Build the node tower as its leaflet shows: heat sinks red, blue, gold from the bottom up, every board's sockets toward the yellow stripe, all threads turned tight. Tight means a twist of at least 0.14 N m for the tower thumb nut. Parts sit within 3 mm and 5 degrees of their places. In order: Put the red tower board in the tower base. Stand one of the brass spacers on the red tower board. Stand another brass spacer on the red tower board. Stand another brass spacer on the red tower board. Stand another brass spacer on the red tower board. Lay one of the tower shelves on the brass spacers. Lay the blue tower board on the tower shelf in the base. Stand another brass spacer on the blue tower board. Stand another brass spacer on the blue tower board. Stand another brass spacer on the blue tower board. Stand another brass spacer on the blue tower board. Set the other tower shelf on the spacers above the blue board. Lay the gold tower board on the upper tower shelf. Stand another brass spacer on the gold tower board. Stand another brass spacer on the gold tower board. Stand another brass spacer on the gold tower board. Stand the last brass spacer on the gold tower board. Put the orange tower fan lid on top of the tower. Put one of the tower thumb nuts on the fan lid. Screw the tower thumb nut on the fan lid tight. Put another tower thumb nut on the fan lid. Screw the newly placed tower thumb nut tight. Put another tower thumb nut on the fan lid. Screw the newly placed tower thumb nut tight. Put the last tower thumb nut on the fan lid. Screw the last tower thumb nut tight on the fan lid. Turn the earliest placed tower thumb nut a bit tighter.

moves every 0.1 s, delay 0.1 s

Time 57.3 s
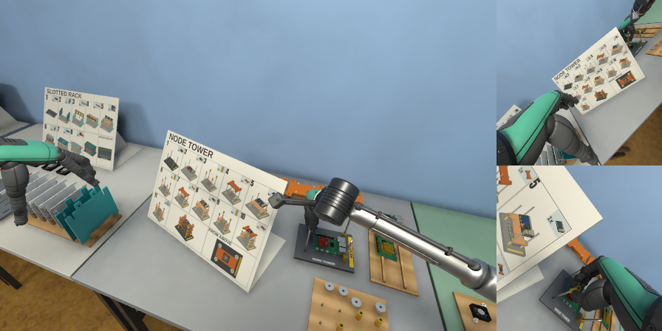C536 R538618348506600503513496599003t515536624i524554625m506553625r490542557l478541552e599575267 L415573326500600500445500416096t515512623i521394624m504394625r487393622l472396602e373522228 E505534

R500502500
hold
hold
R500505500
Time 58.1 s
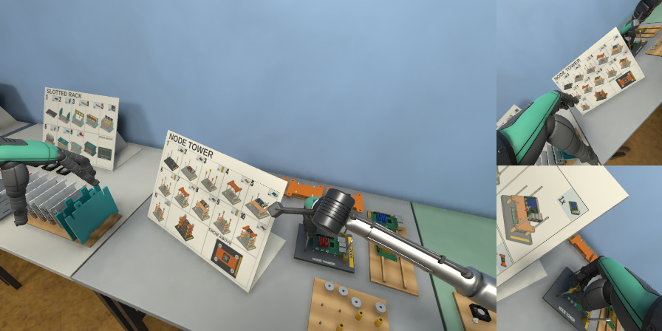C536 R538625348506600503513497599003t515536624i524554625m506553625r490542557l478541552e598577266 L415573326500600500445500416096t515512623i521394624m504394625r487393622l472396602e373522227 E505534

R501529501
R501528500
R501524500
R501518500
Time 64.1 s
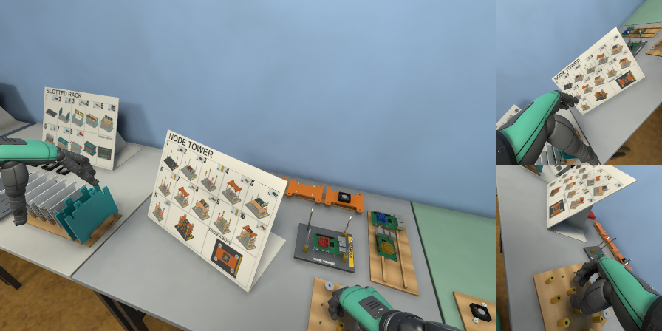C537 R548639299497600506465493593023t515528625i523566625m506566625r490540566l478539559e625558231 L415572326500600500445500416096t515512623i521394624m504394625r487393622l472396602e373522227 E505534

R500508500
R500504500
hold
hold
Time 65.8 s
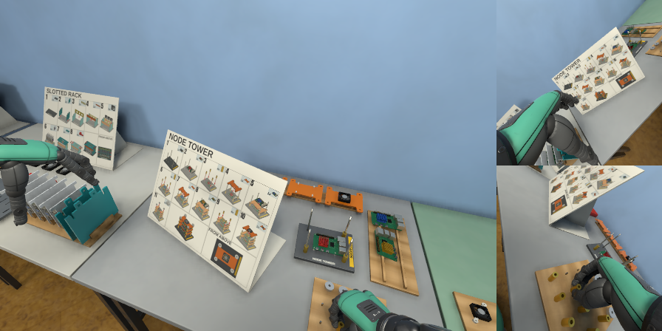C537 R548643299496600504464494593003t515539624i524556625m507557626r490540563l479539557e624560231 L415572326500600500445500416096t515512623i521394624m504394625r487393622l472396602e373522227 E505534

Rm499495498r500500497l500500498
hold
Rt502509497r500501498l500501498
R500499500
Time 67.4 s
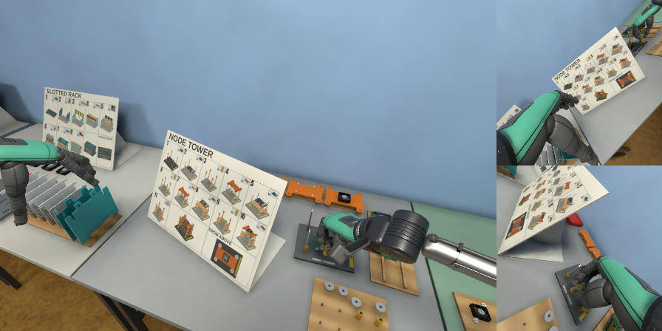C537 R545622335497600505465494594002t515539625i524556625m506556625r489542558l478541552e618564250 L415572326500600500445500416096t515512623i521394624m504394625r487393622l472396602e373522227 E505534

R497481549
R497481548
R497483544
R497486538502501500500e482495525
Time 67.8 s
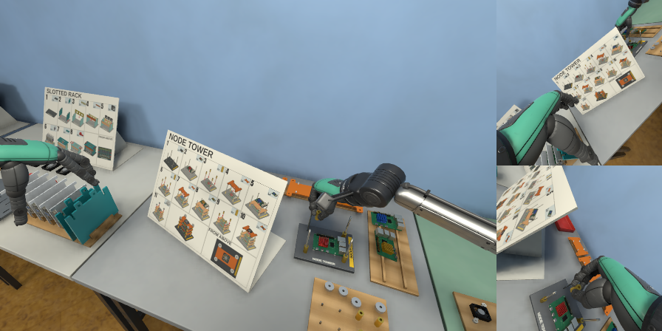C537 R544614356497600505465494594002t515539625i524556625m506556625r489542558l478541552e609565264 L415572326500600500445500416096t515512623i521394624m504394625r487393622l472396602e373522227 E505534

R498496524
R500505511
hold
R501502500
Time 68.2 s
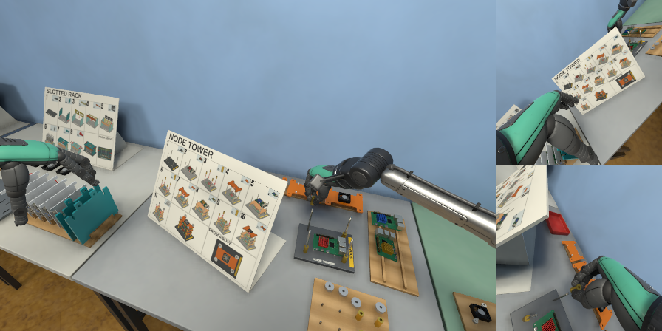C537 R543613365497600507466493594002t515539625i524556625m506556625r489542558l478541552e604565271 L415573326500600500445500416096t515512623i521394624m504394625r487393622l472396602e373522227 E505534

hold
hold
R500503500
R501505500
R502507499
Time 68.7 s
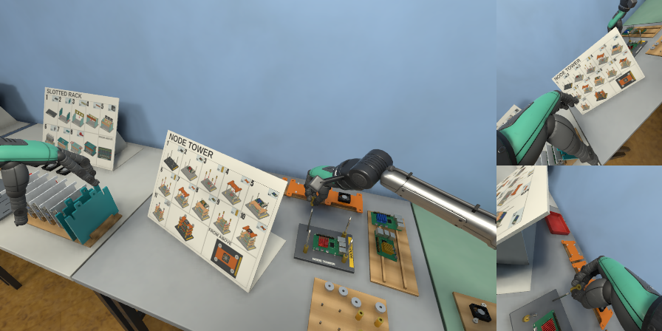C537 R543614365497600507466493594002t515539625i524556625m506556625r489542558l478541552e603565271 L415573326500600500445500416096t515512623i521394624m504394625r487393622l472396602e373522227 E505534

R502506499
hold
hold
hold
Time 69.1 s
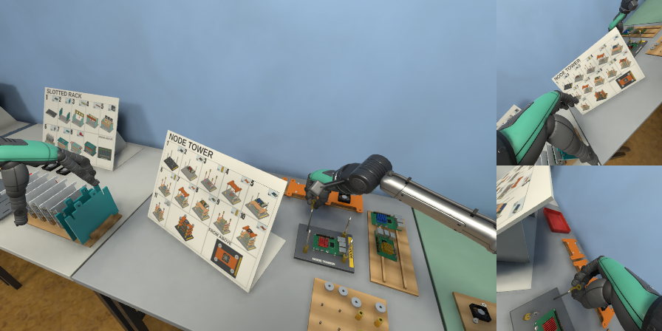C537 R544616365497600507466493594002t515539625i524556625m506556625r489542558l478541552e603566270 L415573326500600500445500416096t515512623i521394624m504394625r487393622l472396602e373522227 E505534

hold
R500503501
R500505501
R499507500
R500506500
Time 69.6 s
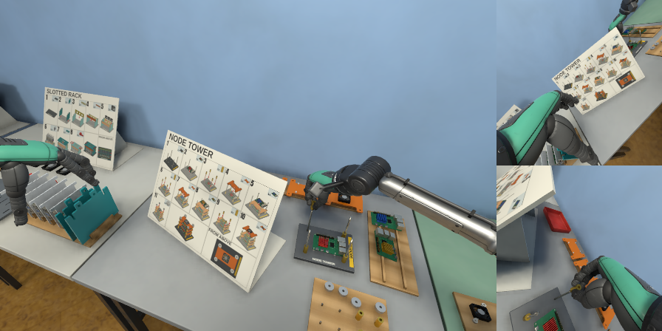C536 R544618366497600507466493594002t515539625i524556625m506556625r489542558l478541552e603566270 L415573326500600500445500416096t515512623i521394624m504394625r487393622l472396602e373522227 E505534

R500504500
hold
hold
hold
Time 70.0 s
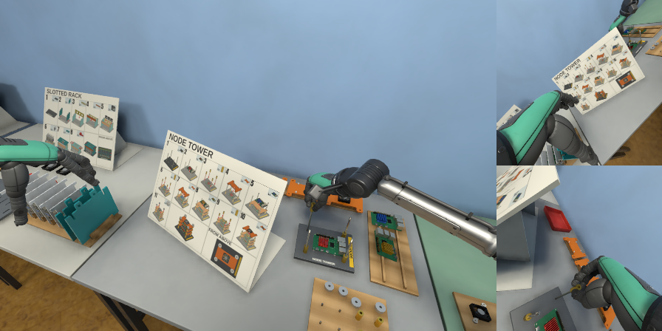C536 R544619366497600507466492594002t515539625i524556625m506556625r489542558l478541552e603567270 L415573326500600500445500416096t515512623i521394624m504394625r487393622l472396602e373522227 E505534

R500505500
R500511500
R500520500
R500525500
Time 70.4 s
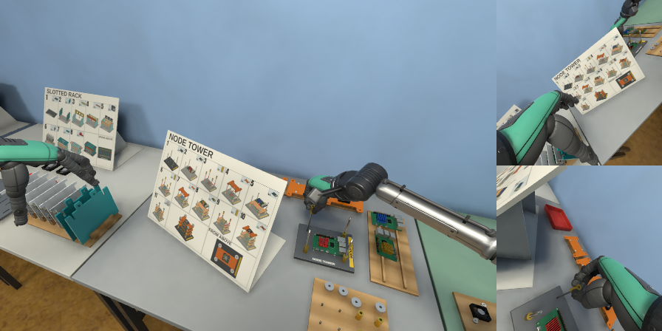C536 R544623366497600507466493594002t515539625i524556625m506556625r489542558l478541552e602568270 L415573326500600500445500416096t515512623i521394624m504394625r487393622l472396602e373522227 E505534

R500529500
R500529500
R500528500
R500524500
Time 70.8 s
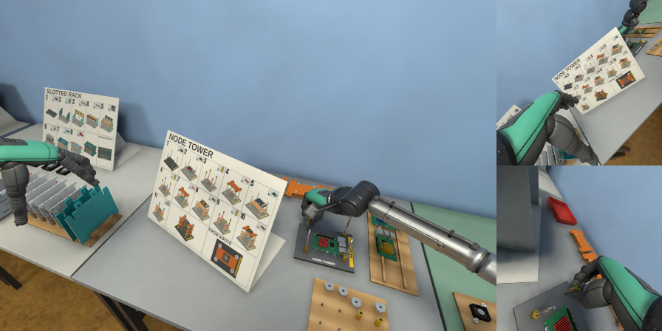C536 R544635365497600507466493594002t515539625i524556625m506556625r489542558l478541552e600572270 L415573326500600500445500416096t515512623i521394624m504394625r487393622l472396602e373522227 E505534

R500518500
R500512500
hold
hold
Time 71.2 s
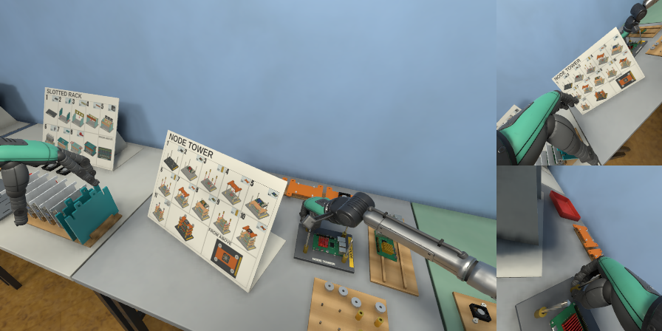C536 R544642365497600507466492594002t515539625i524556625m506556625r489542558l478541552e597575269 L415573326500600500445500416096t515512623i521394624m504394625r487393622l472396602e373522227 E505534

R500500500
hold
Rt501506498i499496499m500497499
Rt500502500i500499500m500499500
Rt500499500i500501500m500501500
Rt500499500i500501500m500501500
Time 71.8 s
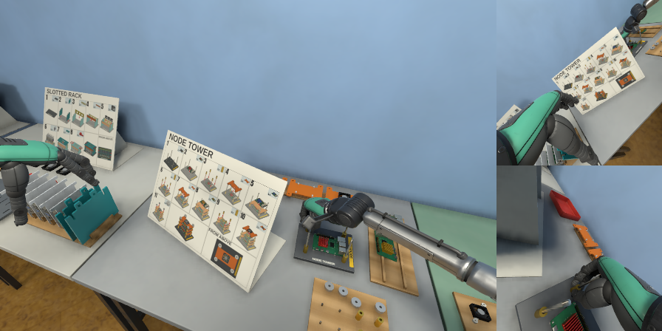C536 R544642366497600507466492594003t515538625i524556626m506556626r489542558l478541552e597575269 L415573326500600500445500416096t515512623i521394624m504394625r487393622l472396602e373522227 E505534

Rt500498500i500502500m500502500
Rt500498500i500503500m500503500
Rt500494500i500506500m500506500r500500501l500500501
Rt500492500i500507500m500507500r500500503l500500503
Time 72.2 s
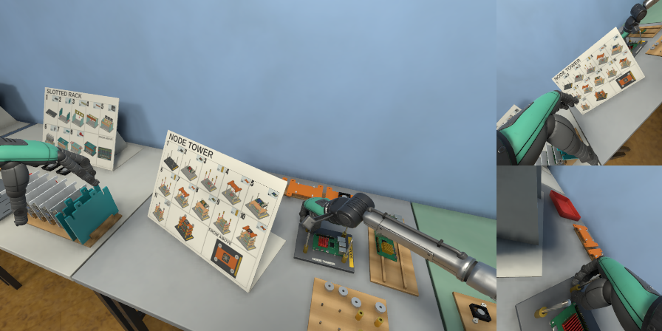C536 R544642366497600507466492594008t515536625i524559626m506559626r489542558l478541552e597575269 L415573326500600500445500416096t515512623i521394624m504394625r487393622l472396602e373522227 E505534

Ri499505500r500499504l501498505
Rr500500504
Rr500501503l500500502
Rr500500502l500500502
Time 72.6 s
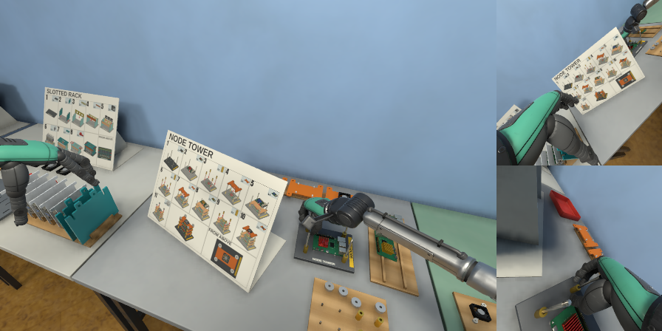C537 R544642366497600507466492594022t515528625i524565626m506565626r490541562l479539557e597575269 L415573326500600500445500416096t515512623i521394624m504394625r487393622l472396602e373522227 E505534

Rr500500502
hold
Rr500499501l501500501
Rr500499501
hold
Rr500499501
R500499500
R500493500
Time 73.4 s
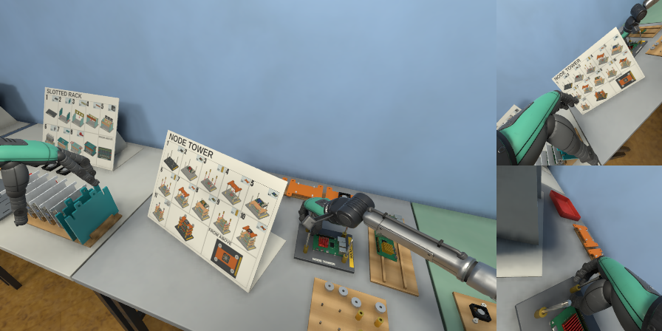C537 R544642366497600507466492594023t515528625i523565626m506566626r490540566l479539559e597575269 L415573326500600500445500416096t515512623i521394624m504394625r487393622l472396602e373522227 E505534

R500485500
R500473500
R500463500e510484503
R500457500
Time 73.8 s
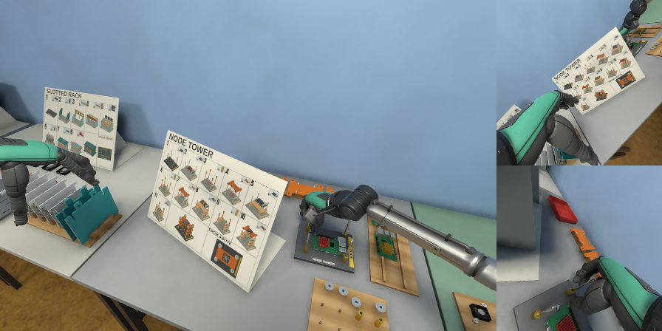C537 R543634366497600507466492594023t515528625i523565626m506566626r490540566l479540559e599573269 L415573326500600500445500416096t515512623i521394624m504394625r487393622l472396602e373522227 E505534

R500455501
R501455509499504500500
R502456518499509500500
R502458528500513500500
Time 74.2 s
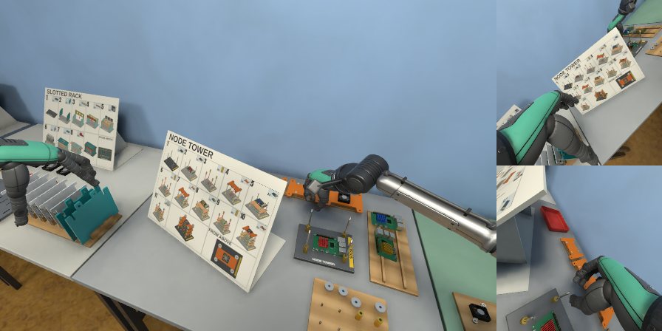C536 R544615368498600507470493595023t515528625i523565626m506566626r490540566l479540559e602567271 L415573326500600500445500416096t515512623i521394624m504394625r487393622l472396602e373522228 E505534

R503461535500516500500
R503461537500517500500
R503462536500517500500
R504464534500516500500
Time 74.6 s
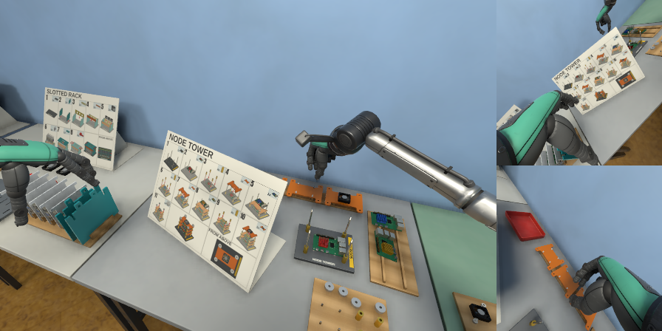C536 R545598383499600507493493600023t515528625i523565626m506566626r490540566l479540559e594561281 L415573326500600500445500416096t515512623i521394624m504394625r487393622l472396602e373522227 E505534

R503468530501515499500
R502477522501511499500
R501486514501507500500
R502494506
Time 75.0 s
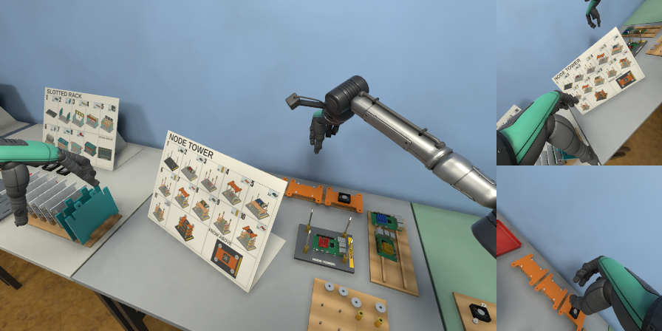C536 R547586394501600507512493599023t515528625i523565626m506566626r490540566l479540559e582553290 L415573326500600500445500416096t515512623i521394624m504394625r487393622l472396602e373522227 E505534

R501498502
hold
hold
hold
R500504500e500503501 L500503500e500502500
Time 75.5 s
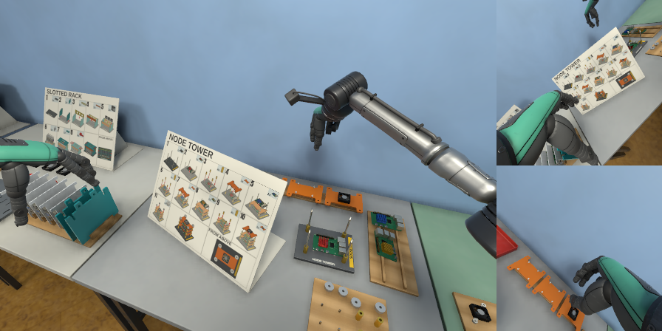C536 R547585395501600508513492599023t515528625i523565626m506566626r490540566l479540559e580551291 L415573326500600500445500416096t515512623i521394624m504394625r487393622l472396602e373522227 E505534

R500510500499500500500e499513501 L500509500e501506501
R500516499e498524502 L500515500e501511501
R500521500e498531502 L500520501e502516501
R500524501e499533502 L500523501500500500500e502517501
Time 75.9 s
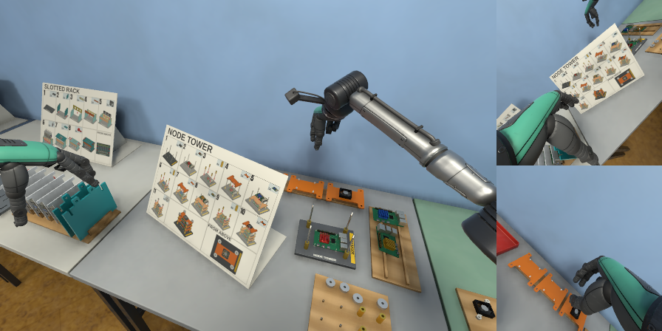C537 R546586394501600507513493599023t515528625i523565626m506566626r490540566l479540559e579552290 L415573325500600500445500416096t515512623i521394624m504394625r487393622l472396602e373520227 E505534

R500528500e499535502 L501527500e502518501
R500524500e500532502 L501523500e502517501
R501521500e501528503 L500520500e502516500
R501519500e501526503 L499518500500500500500e502516500
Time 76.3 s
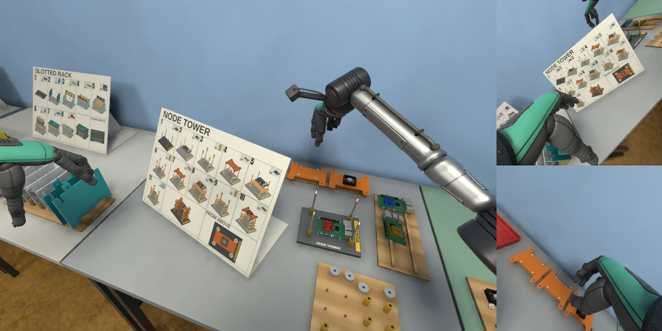C539 R546587391501600507513493599023t515528625i523565626m506566626r490540566l479540559e579556288 L415574322500600499445500416096t515512623i521394624m504394625r487393622l472396602e374517224 E505534

R500518500e501526503 L500518499e502516500
R500519500e501526504 L500519500e502516500
R500520500499500500500e501527504 L500519500e503516501
R501520500e501529504 L500520500e503517500
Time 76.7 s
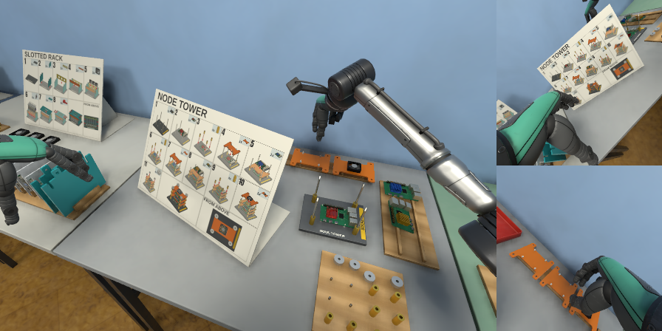C541 R546586388501600507513493599023t515528625i523565626m506566626r490540566l479540559e579558285 L414573319500600499445499416096t515512623i521394624m504394625r487393622l472396602e375514220 E505534

R500521500e501530504 L500521500e503519500
R500521500e501530504 L500521500499500500500e503519500
R500520500e501530504 L500520500e503519500
R500520500e501530504 L500519500e504519499
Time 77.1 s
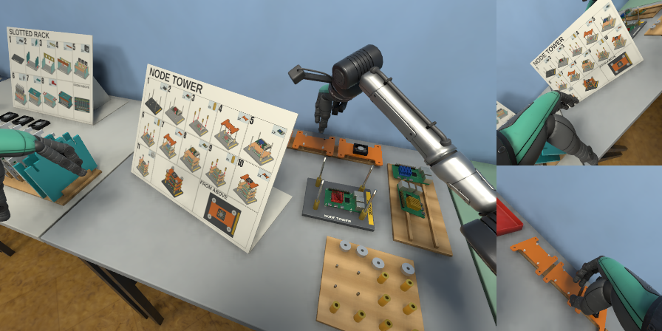C543 R546584383501600506513494599023t515528625i523565626m506566626r490540566l479540559e579560283 L414571314500600499445499416096t515512623i521394624m504394625r487393622l472396602e375511216 E505534

R500521499e501531504 L501521499e504520499
R500520499e501531504 L500521499e504520498
R500519500e500531505 L500520500e504521498
R500517500e499532506 L500518500501500500500e505522497
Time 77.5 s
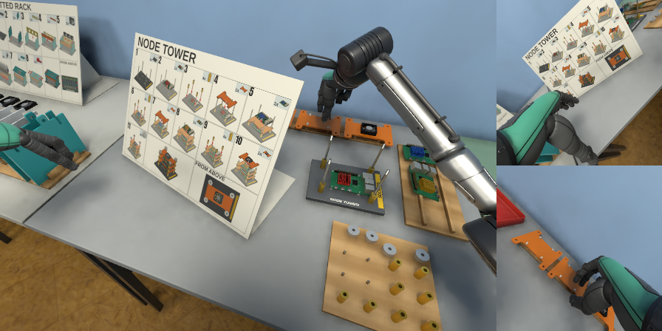C546 R545582378501600506513494599023t515528625i523565626m506566626r490540566l479540559e579562279 L414569309500600499446499416096t515512623i521394624m504394625r487393622l472396602e377508210 E505534

R500514500e499532507 L500515499e505523496
R500508499501500500500e498526506 L500509499e504520496
R500501499e496515503 L500503499e502512498
hold
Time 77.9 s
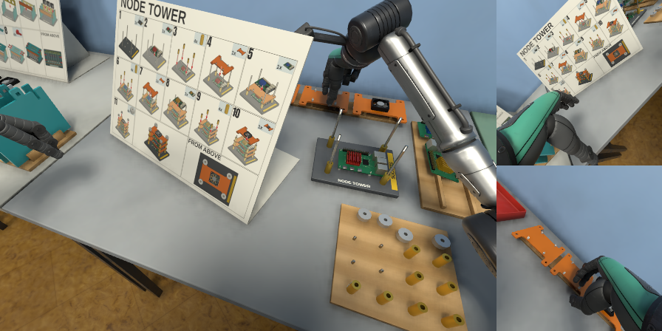C549 R545576373501600507513493599023t515528625i523565626m506566626r490540566l479540559e578564277 L413563304500600500446500416096t515512623i521394624m504394625r487393622l472396602e378506203 E505534

hold
R500502499
hold
hold
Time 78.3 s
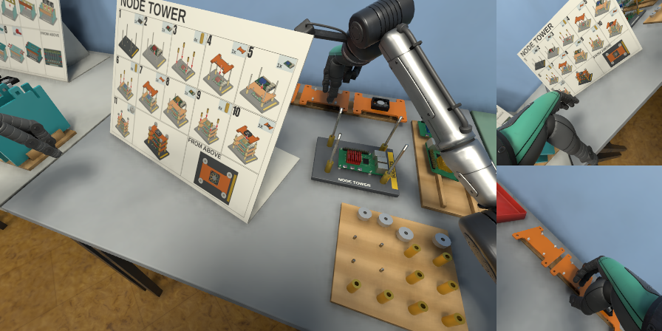C549 R545575373501600507513493599023t515528625i523565626m506566626r490540566l479540559e578565277 L413563304500600500446500416096t515512623i521394624m504394625r487393622l472396602e379507204 E505534

R500501500e506495500
R500500500e515487501
Re519481501
R500500500500500500500e519479501
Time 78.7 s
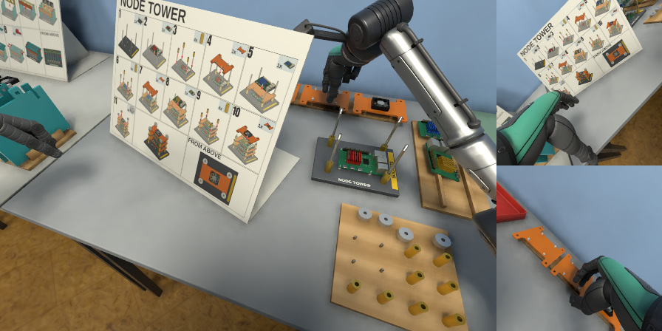C549 R545575373501600507513493599023t515528625i523565626m506566626r490540566l479540559e581562278 L413563304500600499446500416096t515512623i521394624m504394625r487393622l472396602e379507204 E505534

Re518478501
R500500500e517478501
Re512483500
hold
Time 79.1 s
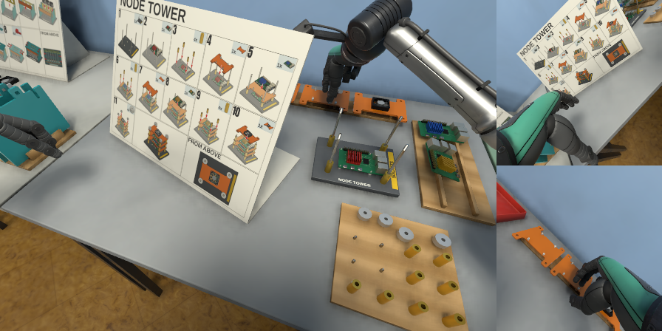C549 R545575373501600507513493599023t515528625i523565626m506566626r490540566l479540559e588553278 L413563304500600499446499416096t515512623i521394624m504394625r487393622l472396602e378507204 E505534

hold
R500501500500500500500
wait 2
R500500501500501500500t500495500i500506500m500505500
R500501503500502500500t500489500i500511500m500511500
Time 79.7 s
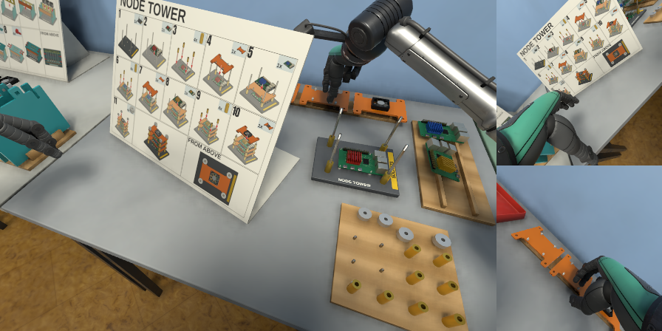C549 R545575373501600507513493599023t515528625i523565626m506566626r490540566l479540559e589551278 L413563304500600499446499416096t515512623i521394624m504394625r487393622l472396602e378507204 E505534

R500501505500502500500t500485500i500515500m500515500
R501502507499503500500t500483500i500517500m500517500
R502502510499505500500t500487499m500513499
R501503513499506500500m500507499
